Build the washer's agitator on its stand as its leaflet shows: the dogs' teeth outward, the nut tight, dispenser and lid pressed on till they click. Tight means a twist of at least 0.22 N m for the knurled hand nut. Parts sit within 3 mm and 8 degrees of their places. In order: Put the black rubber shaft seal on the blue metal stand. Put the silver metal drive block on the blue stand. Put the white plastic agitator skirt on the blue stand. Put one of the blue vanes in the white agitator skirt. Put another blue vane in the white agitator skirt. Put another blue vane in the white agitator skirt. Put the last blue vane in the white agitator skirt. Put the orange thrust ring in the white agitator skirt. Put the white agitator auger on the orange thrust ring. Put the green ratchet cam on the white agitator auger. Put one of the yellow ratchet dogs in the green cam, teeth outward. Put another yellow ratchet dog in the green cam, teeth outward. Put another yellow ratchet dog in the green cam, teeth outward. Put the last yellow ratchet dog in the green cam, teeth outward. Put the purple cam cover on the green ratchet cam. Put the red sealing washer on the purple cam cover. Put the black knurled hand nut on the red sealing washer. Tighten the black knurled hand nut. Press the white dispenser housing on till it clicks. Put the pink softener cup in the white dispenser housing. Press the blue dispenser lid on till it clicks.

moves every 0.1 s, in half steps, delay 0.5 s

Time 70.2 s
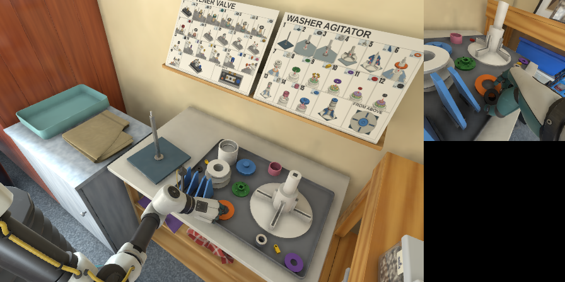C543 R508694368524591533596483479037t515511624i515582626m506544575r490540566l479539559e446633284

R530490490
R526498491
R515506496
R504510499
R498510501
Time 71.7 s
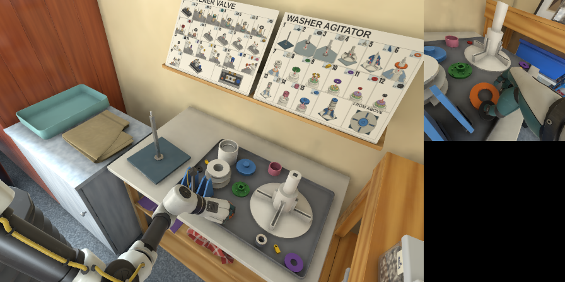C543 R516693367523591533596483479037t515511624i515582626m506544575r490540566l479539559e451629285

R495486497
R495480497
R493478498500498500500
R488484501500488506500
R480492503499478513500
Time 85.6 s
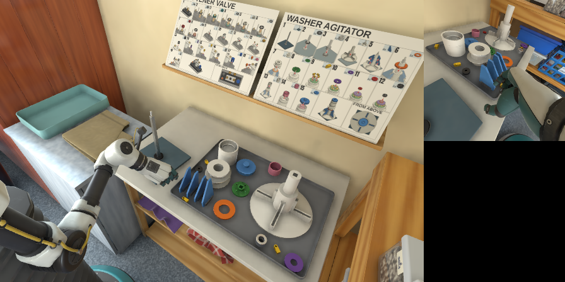C543 R464679393514593535594500465035t515512624i515581626m506544574r490540566l478539559e413644308

R590504442500512500500
R591504446499512498500
R591504448499514498500
R592504450500514500500
R592506451500514500500
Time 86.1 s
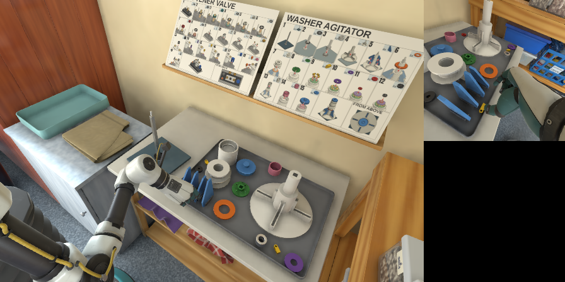C543 R487680374518592534589500453035t515512624i515581626m506544574r490540566l478539559e437638291

R592508451500514500500
R594508451500514500500
R595508453499514498500
R588510457499512498500
R580508459500512500500
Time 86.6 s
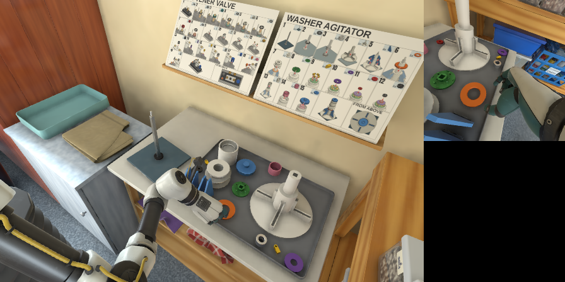C543 R512682359522592532582500443035t515512624i515581626m506544574r490540566l478539559e459623282

R564504468500510500500
R544502478
R520500488499502498500
R505498496499502498500
hold
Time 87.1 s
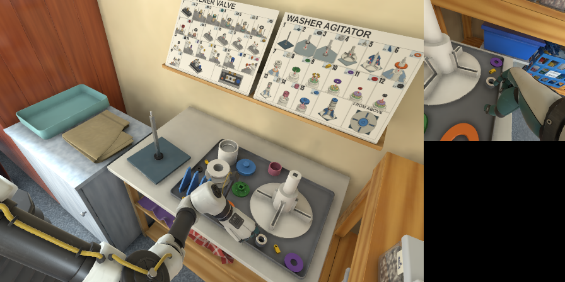C543 R535685347526592529575500434035t515512624i515581626m506544574r490540566l478539559e469613283

hold
R496516501
R496536501
R496536501
R496524501500500500500
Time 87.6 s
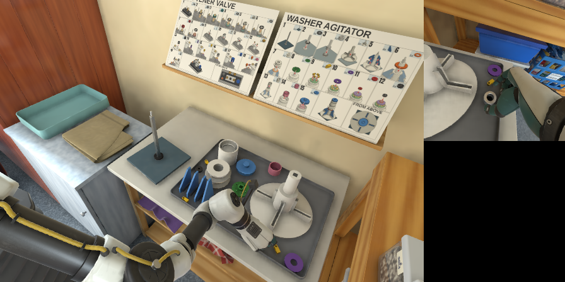C543 R549687341528592528571500430035t515512624i515581626m506544574r490540566l478539559e470612286

R498512501
R498506501
hold
hold
hold
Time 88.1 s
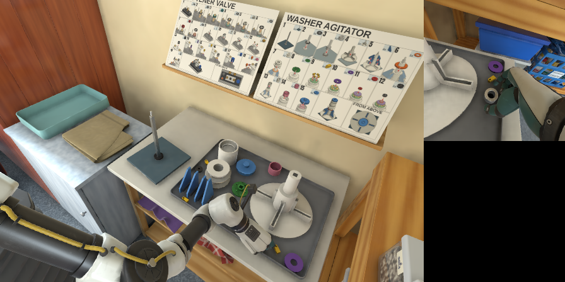C543 R548693341527592528571500429035t515512624i515581626m506544574r490540566l478539559e466618290

Rt500505500i500495500
hold
Rt500505500i500495500
Rt500504500i500494500
Rt500504500i500494500
Rt500504500i500494500
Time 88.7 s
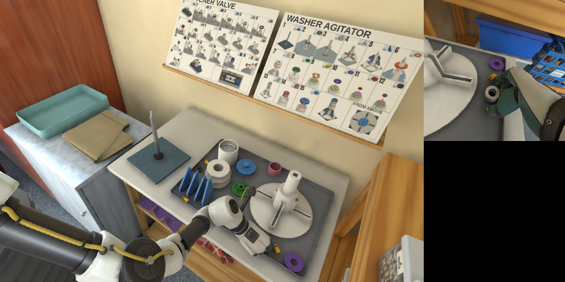C543 R548696341527592528571500429035t515512624i515581626m506544574r490540566l478539559e464620292

Rt500504500i500494500
Rt500504500i500494500
Rt499500500i500498500
Rt500506499i500494498l501500500
Rt500511498i501489497m500500497r500500497l501500498
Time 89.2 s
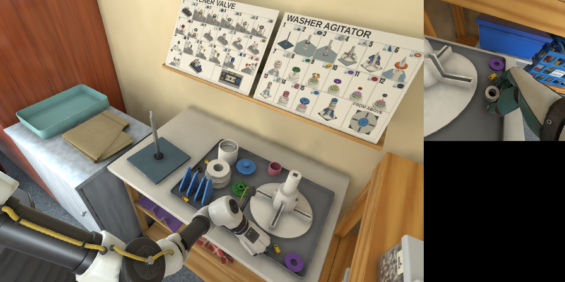C543 R548696341527592528571500429026t515518624i515574626m506544574r490540566l478539559e464620292

Rt501516497i502485496
R496492501m500500497l501500497
R496486501t502516496i502485496m500500497r500500497
R498476501m500500497l501501498
R498468499m500500497r500500497l500500498
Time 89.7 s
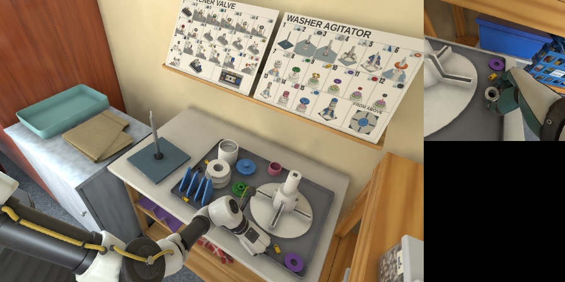C543 R548696341528592528571500429021t515520625i515569626m506544574r490540566l478539559e464620292

R498460501
R498456501t501515497m500500497r500501497l500500498
R498464501
hold
R498492501m500500497r500501498l500501498
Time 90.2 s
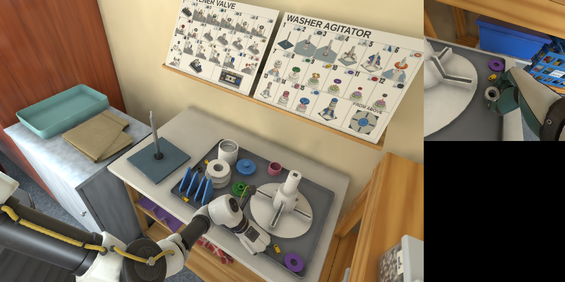C543 R548694341528592528571500429019t515522624i515568625m507544569r490540562l479540556e465618290

hold
hold
Rm500501499r500501499l500501499
R494494502
R478488512500498500500
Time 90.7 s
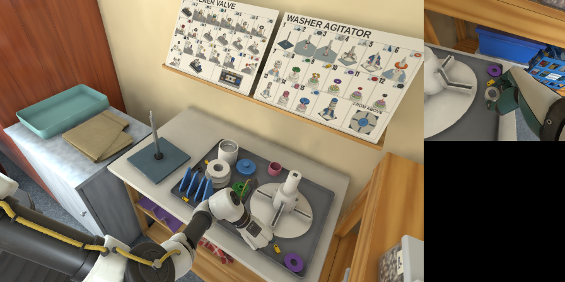C543 R548686341528592528571500429019t515522624i515568625m507544565r490541558l479540553e470611285

R461478525500496500500
R441466541500494500500
R427460551501492502500
R423456559501490502500
R424456563498490501500
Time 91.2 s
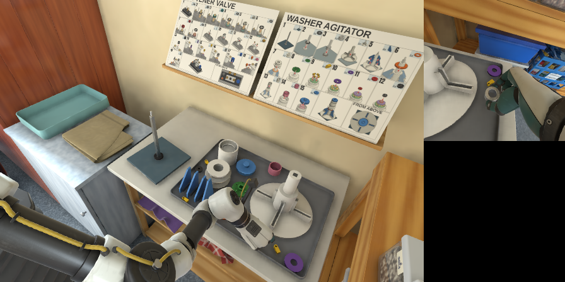C543 R548685341527592528571500430019t515522624i515568625m507545563r490542556l478542551e471611285

R425456566500492500500
R427456566501492502500
R428456564501490502500
R429454565500490500500
R429454565500492500500
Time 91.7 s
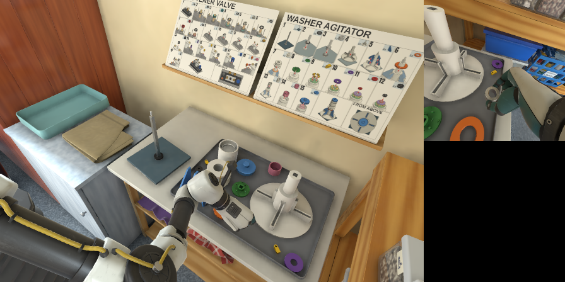C543 R531677353525592530576501435019t515522624i515568625m507545563r490542556l478542551e472609283

R429454567500492500500
R429454567500490500500
R431454565500490500500
R431454565500492500500
R431454565500492500500
